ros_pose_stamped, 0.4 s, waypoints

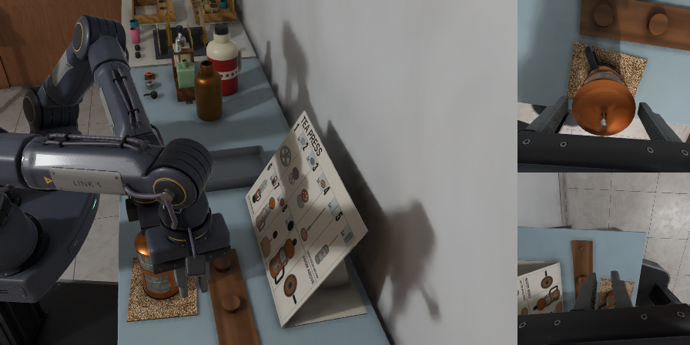R 536 -403 299, 0 0 -100, -92 -39 0, 20. L 410 -174 149, 0 0 -100, 32 -95 0, 100. Base. Camera 657 -877 912, -4 78 -63, 100 6 1
right_pose: {position: {x: 0.5364, y: -0.4027, z: 0.2988}, orientation: {x: 0.832, y: -0.554, z: -0.002, w: 0.001}}
right_gripper: {position: 0.0203}
left_pose: {position: {x: 0.4095, y: -0.1737, z: 0.1489}, orientation: {x: -0.986, y: -0.164, z: 0.001, w: 0.001}}
left_gripper: {position: 0.0999}
base: {forward: 0.0000, left: 0.0000, turn_left: 0.000}

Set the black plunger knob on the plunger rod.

right_pose: {position: {x: 0.5364, y: -0.4026, z: 0.2989}, orientation: {x: 0.832, y: -0.554, z: -0.002, w: 0.002}}
left_pose: {position: {x: 0.4070, y: -0.1594, z: 0.2193}, orientation: {x: -0.986, y: -0.164, z: 0.000, w: 0.001}}
left_gripper: {position: 0.0949}
